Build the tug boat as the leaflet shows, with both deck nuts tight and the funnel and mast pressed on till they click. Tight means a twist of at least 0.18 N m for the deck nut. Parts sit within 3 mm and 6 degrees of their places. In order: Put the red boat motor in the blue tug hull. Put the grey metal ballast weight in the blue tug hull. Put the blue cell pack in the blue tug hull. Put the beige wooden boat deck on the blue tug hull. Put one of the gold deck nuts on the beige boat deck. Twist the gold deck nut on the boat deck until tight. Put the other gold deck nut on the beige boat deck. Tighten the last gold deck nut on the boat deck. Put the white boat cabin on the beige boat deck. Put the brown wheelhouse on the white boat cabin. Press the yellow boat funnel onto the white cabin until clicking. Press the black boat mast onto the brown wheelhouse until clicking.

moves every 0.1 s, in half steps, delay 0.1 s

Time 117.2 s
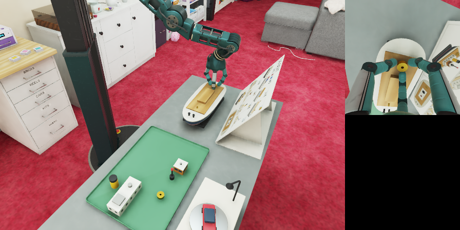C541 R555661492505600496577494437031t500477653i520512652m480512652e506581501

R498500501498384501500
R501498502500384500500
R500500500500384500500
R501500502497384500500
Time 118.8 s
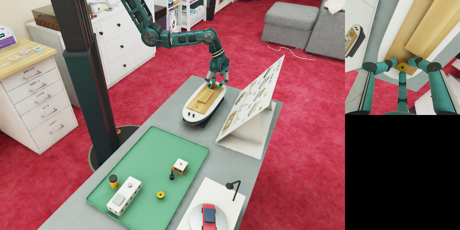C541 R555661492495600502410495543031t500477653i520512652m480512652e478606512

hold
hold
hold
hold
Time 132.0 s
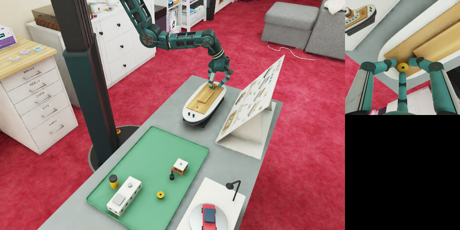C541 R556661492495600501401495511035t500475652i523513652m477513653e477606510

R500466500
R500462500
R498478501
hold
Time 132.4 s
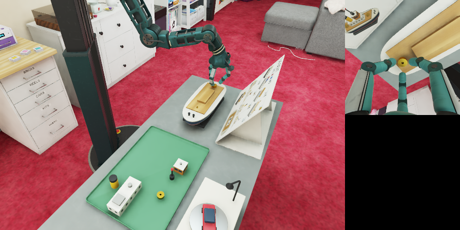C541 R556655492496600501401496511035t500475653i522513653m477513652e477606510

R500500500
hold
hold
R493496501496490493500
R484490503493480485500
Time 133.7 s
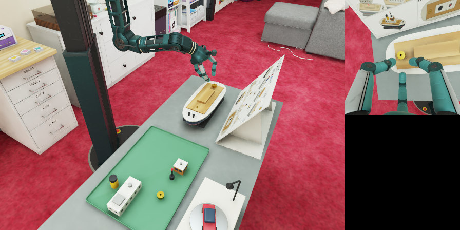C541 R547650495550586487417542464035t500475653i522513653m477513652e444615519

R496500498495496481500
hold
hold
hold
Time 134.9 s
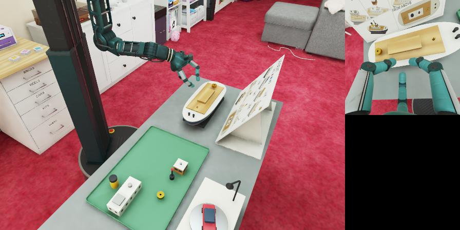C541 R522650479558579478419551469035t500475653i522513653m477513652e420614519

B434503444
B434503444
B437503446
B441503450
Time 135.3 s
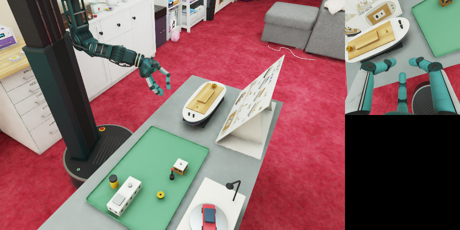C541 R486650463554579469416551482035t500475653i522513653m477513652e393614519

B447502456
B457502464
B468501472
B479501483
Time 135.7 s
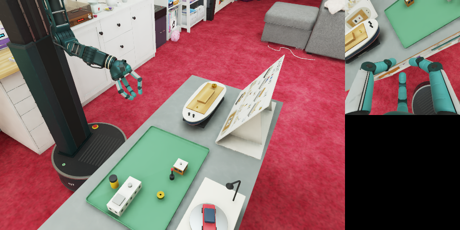C541 R457650455550578463414551493035t500475653i522513653m477513652e371614523

R508504501 B492501493
B505501492
B518500482
R505502496 B531500467
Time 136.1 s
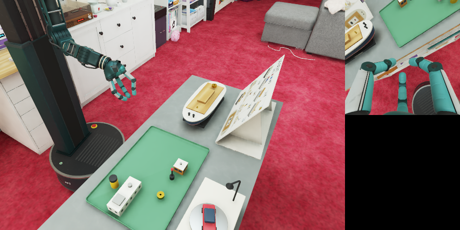C541 R454650453548578461414551496035t500475653i522513653m477513652e366614524

B542499454
R503504495 B551498443
B558497435
B564496432
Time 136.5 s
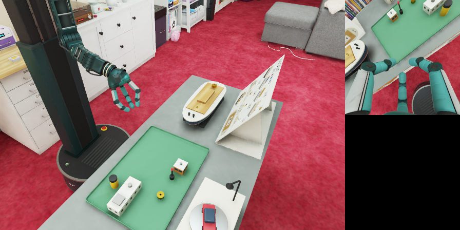C541 R460650432542579455414551507035t500475653i522513653m477513652e381614515

R500500497 B566496430
B565496431
B561496434
B556496440
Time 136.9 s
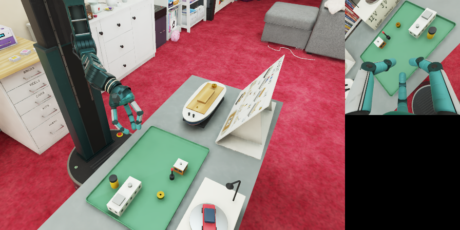C541 R464650399532579448417550525035t500475653i522513653m477513652e402614497

B548497450
R497498503 B537498462
B525498475
B513499488
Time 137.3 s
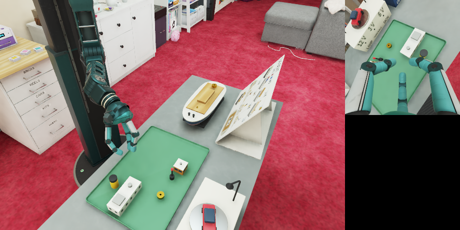C541 R462650377525579444421550536035t500475653i522513653m477513652e416614481

R498496507
hold
hold
hold
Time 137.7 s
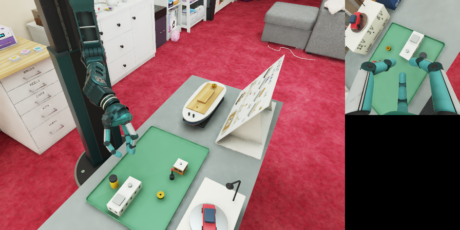C541 R462650376524579443422551537035t500475653i522513653m477513652e418614478

hold
hold
hold
hold
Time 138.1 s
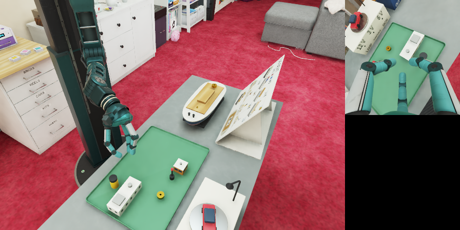C541 R462650375524579443422550537035t500475653i522513653m477513652e418614479

R498502501 B500500500
R500512500e500512500
R502530499e500530500
R502544499e500542500
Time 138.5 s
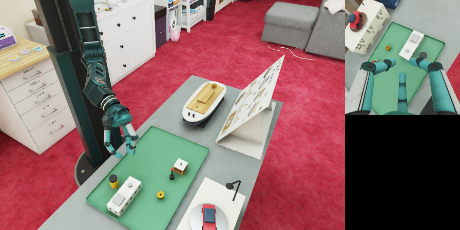C541 R462652375524579443422551537035t500475653i522513653m477513652e418615479

R500550500e500544500
R500546500e500542500
R498538501e500542500
R500522500e500534500
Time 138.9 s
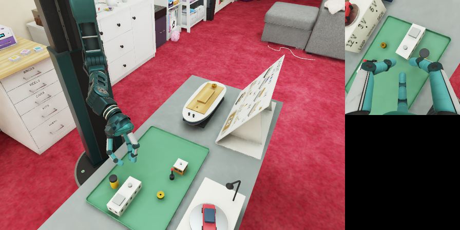C541 R462662375524579443422551537035t500475653i522513653m477513652e418624478

R500508500
hold
hold
hold
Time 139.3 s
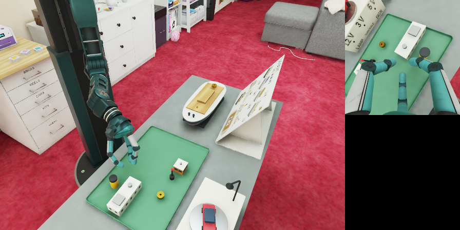C541 R462664375524579443422551537035t500475653i522513653m477513652e418629479

hold
R513502487509500505500t500495500i504503500m496502500
R525504474520498509500t500489500i509505500m491505500
R545508457527498511500t500489500i510506500m491505500
R562514449533498514500
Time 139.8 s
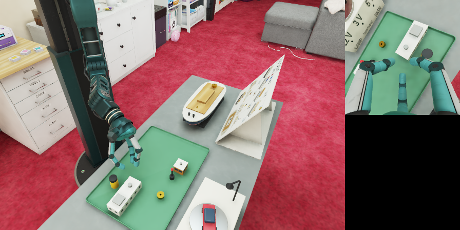C541 R465664373522583449420546539043t500470653i526515653m474515653e420629473

R577518439537498516500
R585520437537496516500
R578520443537496516500
R563520450534498516500
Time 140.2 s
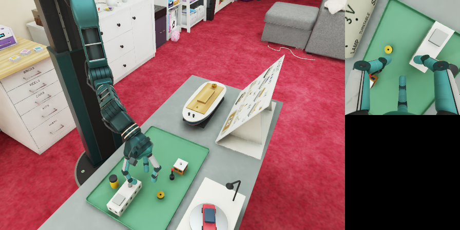C541 R480669361513595472415525547058t500463653i533519653m468518653e431623446

R546518459531498516500
R533514468530498514500
R516508482520498509500
hold
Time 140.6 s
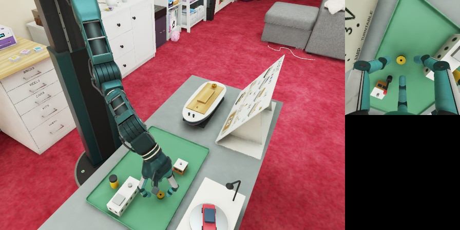C541 R490673353502600496413503549059t500463653i533519653m468519653e445605422

hold
R500500503
Rt500502500i498499500m501499500
R500512500t500507500i494496500m506497500
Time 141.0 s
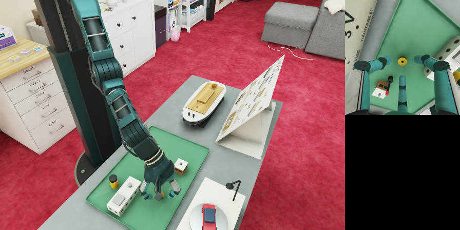C541 R491673352500600500413500549059t500463653i533519653m468519653e447602419

R500528500498502501500t500513500i489494500m511494500
R500532500t500513500i489494500m511494500
R501528502500500500500t500513500i489493500m511494500
R500520500t500506500i491495500m508495500
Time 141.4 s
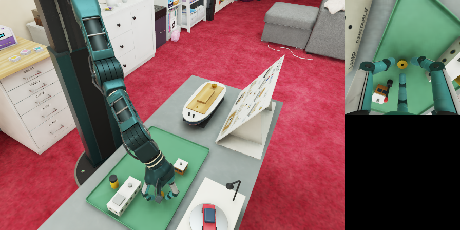C541 R491678352500600500413500550038t500474653i524514653m476514653e447601418

R500510500t500505498i494497498m506497498
Rt500509496i489494495m510494495
Rt500511495i488493493m512493493
Ri488493494m512493494
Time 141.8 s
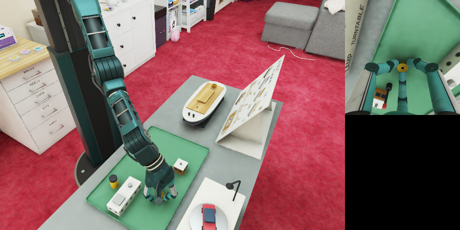C541 R491680352500600500413500549022t500482652i517510652m483510652e448599416

hold
Rm513493494
R500494500i488493494e500494500
R500480500e500480500
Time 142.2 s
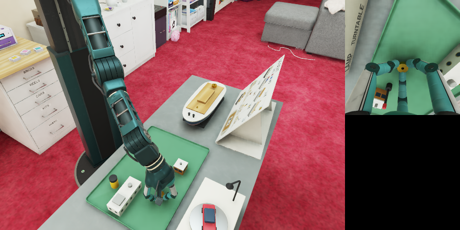C541 R491680352500600500413500549020t500483652i516509652m484509652e448599416

R500462500t500510496m513492493e498468501
R498450501e497466505
R498448501e495466507
R498454501e500462503
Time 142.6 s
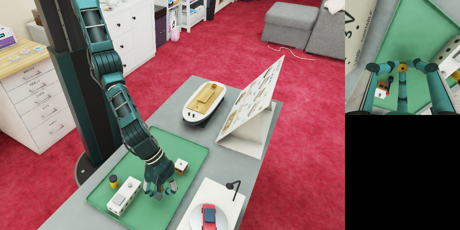C541 R491672352500600500413500549020t500483652i516509652m484509652e448594417

R500456500e500458500
R500464500e502454499
R500476500e504452492
hold
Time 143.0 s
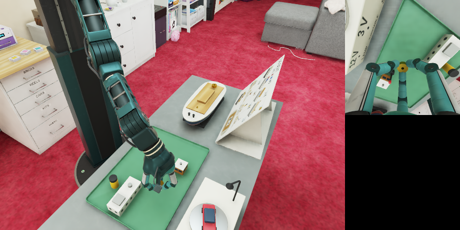C541 R491663352500600500413500549020t500483652i516509652m484509652e447585417

hold
hold
R502498499
hold
R500498503497494500500
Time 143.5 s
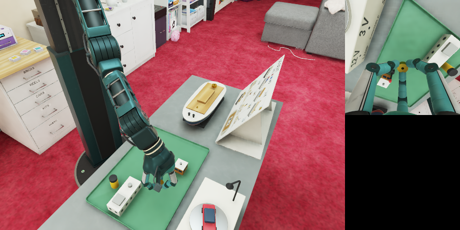C541 R491663352500600500413500549020t500483652i516509652m484509652e448581417

R499496508492482499500i487494494m514493493
R497494518483468498500i487494494
R498492525476454499500i487494494
R497494534470444501500i487494494m514493493
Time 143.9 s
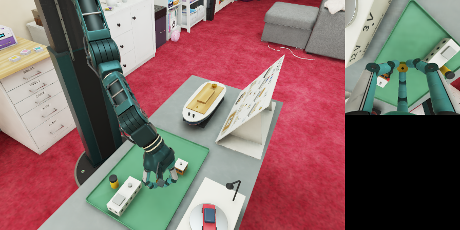C541 R491662354501600493407503538020t500483652i516509652m484509652e445587422

R499494540467440501500i487495494m514493493
R501496546467436504500i487495494m514493493
R506496547467434507500i487495494m514493493
R508496550466436510500i487495494m514493493
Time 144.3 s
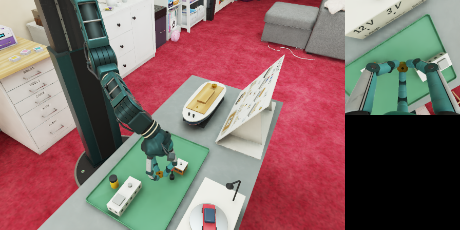C541 R490661361507596471400505494020t500483652i516509652m484509652e439599435

R511496554466436510500i487495494m514493493
R513494557468436511500i487495494m514493493
R516494560469434513500i487495494m514493493
R519492560469434513500i487495494m514493493
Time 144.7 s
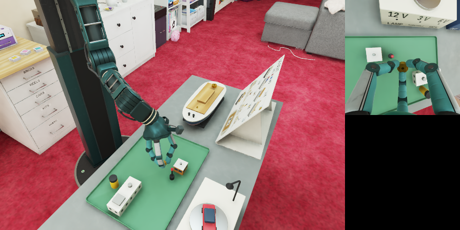C541 R493659372518587454415491449020t500483652i516509652m484509652e435605447

R521492563469434513500i487495494m514493493
R524492563472434513500i487495494m514493493
R528492565473434515500i487495494m514493493
R532490564473434515500i487495494m514493493
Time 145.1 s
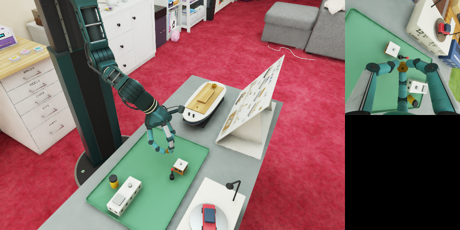C541 R498657386535578448450469419020t500483652i516509652m484509652e432608456

R534492566476432515500i487495494m514493493
R537492563476432515500i487496494m514493493
R537492563476432515500i487496494m514493493
R538494565477432516500i487496494m514493493
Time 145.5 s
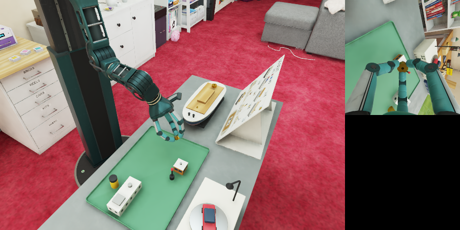C541 R506655400551573455497449414020t500483652i516509652m484509652e432609460

R540494563478432518500i487496494m514493493
R541494562478432518500i487496494m514493493
R540496561478434518500i487496494m514493493
R538498562478434521500i487496494m514493493
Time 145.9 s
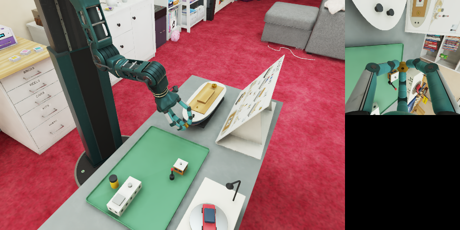C541 R514654414561574471543439434020t500483652i516509652m484509652e436608460

R537498560478432521500i487496494m514493493
R536498559479434522500i487496494m514493493
R533500558478434524500i487496494m515493493
R530500555479434525500i487496494m515493493
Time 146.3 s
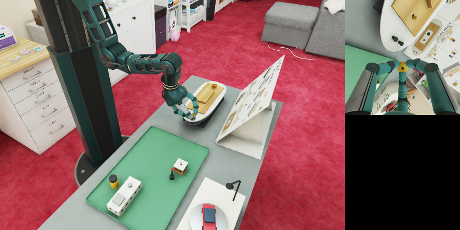C541 R522654427559580489576441475020t500483652i516509652m484509652e444606461

R528502552480436527500i487496494m515493493
R525502549479436528500i487496494m514493492
R521502547479436531500i487496494m515493492
R517502543480438532500i487496494m515493492
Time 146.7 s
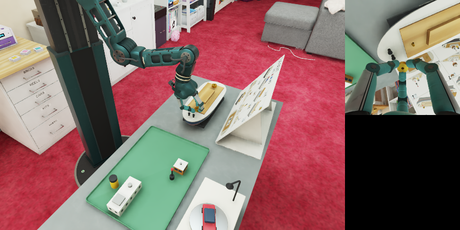C541 R528655439544590501587457524020t500483652i516509652m484509652e455602463

R513502538483438532500i487496494m514494493
R508504532484438534500i487496494m514494493
R506506526486442533500i487496494m514494493
R505504519489450530500i487497494m514494493
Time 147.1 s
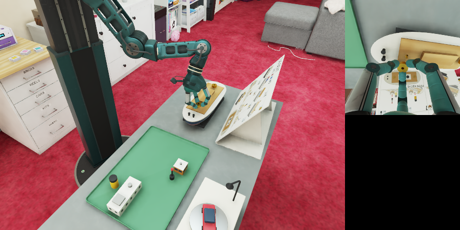C541 R530656447520598504573483566020t500483652i516509652m484509652e466596467

R502504514492460525500i487497494m514494493
R499502508493472516500i487497494m514494493
Ri487497494m514494493
Ri487497494m514494493
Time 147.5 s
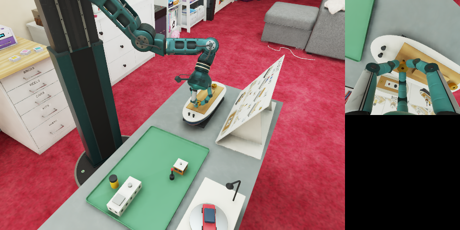C541 R530657450500600500551500586020t500483652i516509652m484509652e473591470

R500500500i487497494m514494493
Ri487497494m514494493
Ri487497494m514494493
R500502500i487497494m514494493
R500506500501498502500i487497494m514494493
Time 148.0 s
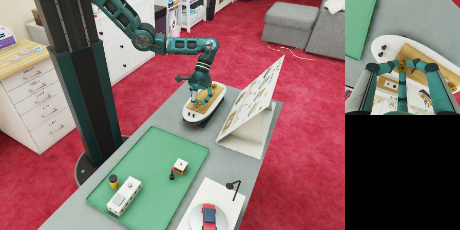C541 R530657450500600499550500586020t500483652i516509652m484509652e473591471

R498510501i487497494m514494493
R500512500i487497494m514494493
R499512498i487497494m514494493
R500510500i487497494m514494493
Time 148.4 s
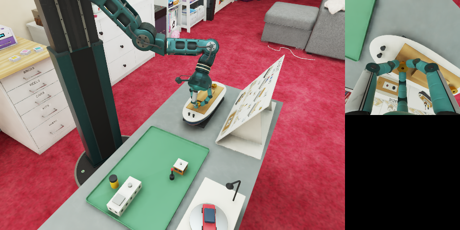C541 R530659450499600500549500587020t500483652i516509652m484509652e474591471

R500508500i487497495m515494493
R500504500i487497494m515494492
Ri487497494m515494492
Ri487497494m515494493
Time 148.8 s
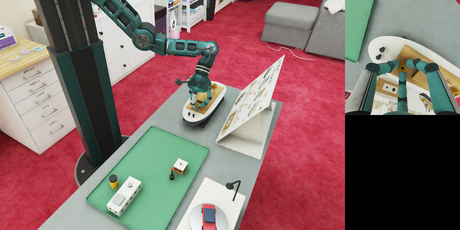C541 R530660450500600500550500587020t500483652i516509652m484509652e474591470

Ri487497494m514494493
R500502500502522499500i487497494m514494493
R501502502502566496500i487497494m514494493
R501502502503602497500i487497494m514494493
R502502499503614497500i487497495m515494493
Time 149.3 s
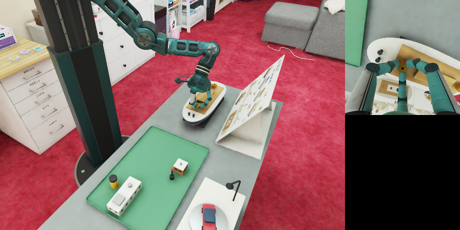C541 R530660450501600500567499574020t500483652i516509652m484509652e477588469

R502502499502618499500i487497495m514494493
R501502502502618499500i487497495m515494493
R502502499502618499500i487497495m515494493
R502502499502618499500i487497495m514494493
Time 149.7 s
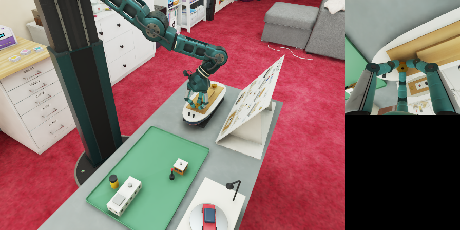C541 R530661451503600499600497499020t500483652i516509652m484509652e486577462

R502502499502618499500i487497495m514494493
R502502499502618499500i487497495m515494493
R502502499502618499500i487497494m515494493
R502502499502618499500i487497494m514494493
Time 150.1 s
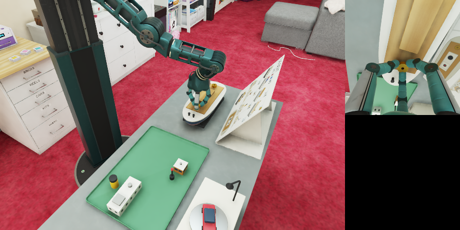C541 R530661451502600497565496424020t500483652i516509652m484509652e480583457

R500502497499618498500i487497494m514494493
R500502497499618498500i487498495m515494493
R499502498500618497500i487498494m515494492
R499502498500620497500i487498495m515494493
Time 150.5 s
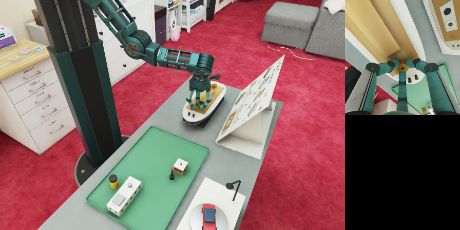C541 R530661451499600496485496401020t500483652i516509652m484509652e467594458

R499502498502618499500i487498494m515494492
R499502498500618500500i487498495m515494493
R499502498499618498500i487498495m515494493
R497502500499616498500i487498495m515494493
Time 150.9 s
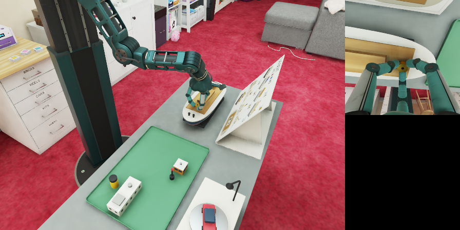C541 R530661450496600499415496447020t500483652i516509652m484509652e455602463

R497502500499596498500i487498495m515494493
R500502500499552498500i486498494m516494492
Ri486498494m515494492
Ri486498494m514494493
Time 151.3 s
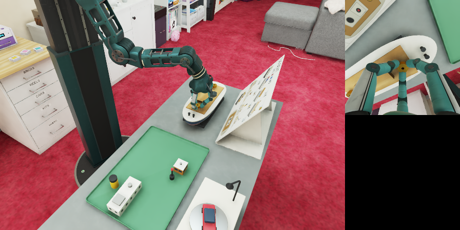C541 R530661450497600501400497509020t500483652i516509652m484509652e451604467

Ri486498494m514495493
R498502501498498501500t500506497i492499497m509497496
R498498501498494501500t500501500i499500500m502499500
R498498501498474501500t500499500i501500500m499500500
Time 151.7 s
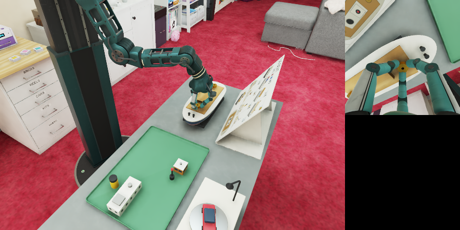C541 R530661450497600500400497509020t500483652i516509652m484509652e450605467

R498498501498434501500t500499500i501501500m499501500
R497500500500402500500t500498499i501501499m498501499
R500500500500388500500t500499499i502501500m498501500
R502498499500384500500t500498499i502501500m498501500
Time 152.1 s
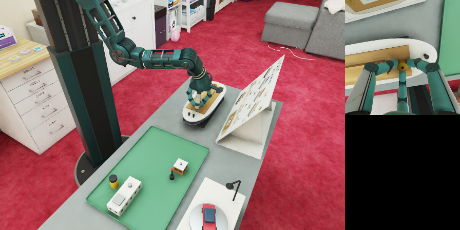C541 R530661451496600498410496458025t500480652i518510652m482510652e452604465

R503498497502384499500
R502498499503384500500
R502498499501384502500t500499501
R502498499500384500500t500499501i501500500m499501500
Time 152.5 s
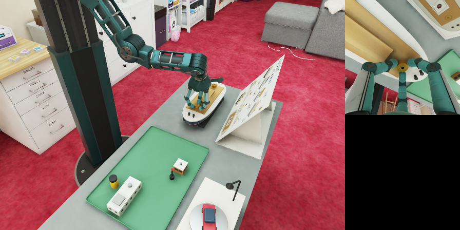C541 R530660450500600496473496404028t500478652i520511652m481511652e462598459

R500500500500384500500
R500500500501384502500t500499500
R502498499500384503500
R503498500500384500500
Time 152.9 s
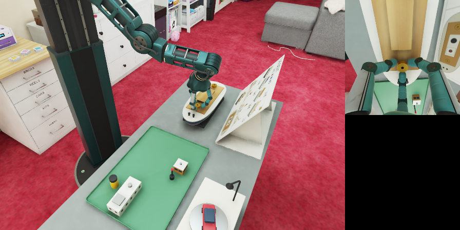C541 R530661450503600497555496416030t500477652i520512652m480512652e475587456

R500498500500384500500
R498498501500384500500
R500498503498384501500
R501500502497384500500
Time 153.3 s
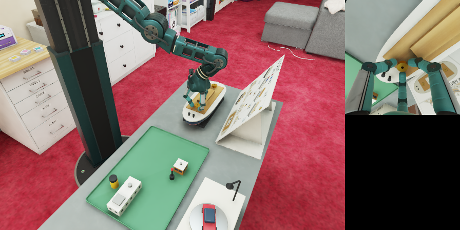C541 R530660450504600501599496486031t500476652i520512652m480512652e485578460

R502500499499384498500
R500502500500384500500
R500500500499382498500
R501500502499384498500
